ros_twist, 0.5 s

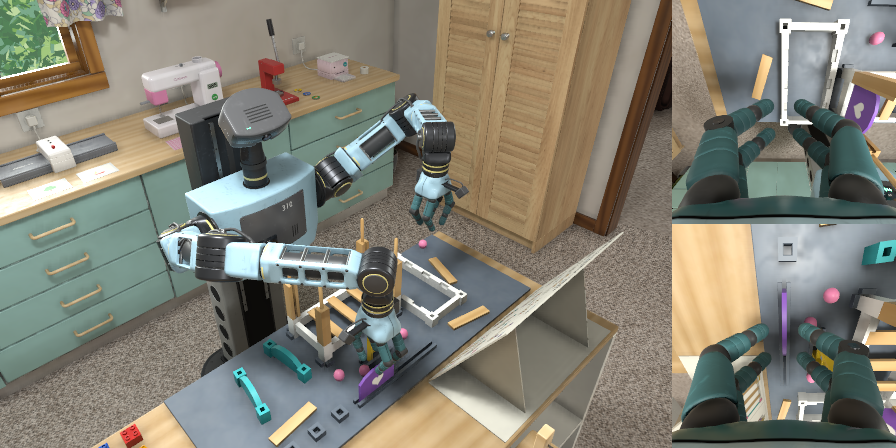R 572 -86 111, 0 0 -100, -100 1 0, 30, tips 19 -23 131, 19 23 131, -19 23 131, -19 -23 131. L 415 257 201, 0 0 -100, 0 -100 0, 20, tips 19 18 131, 19 -18 131, -19 -18 131, -19 18 131. Base. Camera 1069 -591 923, -63 53 -57, 66 75 -4

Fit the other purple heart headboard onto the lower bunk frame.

right_twist: {linear: {x: -0.001, y: -0.002, z: -0.028}, angular: {x: -0.01, y: 0.02, z: 0.00}}
right_gripper: {position: 0.020}
right_thumb: {thumb_x: 0.000, thumb_y: 0.008, thumb_z: 0.000}
right_index: {index_x: 0.000, index_y: -0.011, index_z: 0.001}
right_middle: {middle_x: 0.000, middle_y: -0.011, middle_z: 0.001}
right_ring: {ring_x: 0.000, ring_y: 0.009, ring_z: 0.001}
left_twist: {linear: {x: 0.001, y: 0.000, z: 0.001}, angular: {x: 0.00, y: 0.00, z: 0.00}}
left_gripper: {position: 0.021}
left_thumb: {thumb_x: 0.000, thumb_y: 0.000, thumb_z: 0.000}
left_index: {index_x: 0.000, index_y: 0.000, index_z: 0.000}
left_middle: {middle_x: 0.000, middle_y: 0.000, middle_z: 0.000}
left_ring: {ring_x: 0.000, ring_y: 0.000, ring_z: 0.000}
cmd_vel: {linear: {x: 0.000, y: 0.000}, angular: {z: 0.000}}
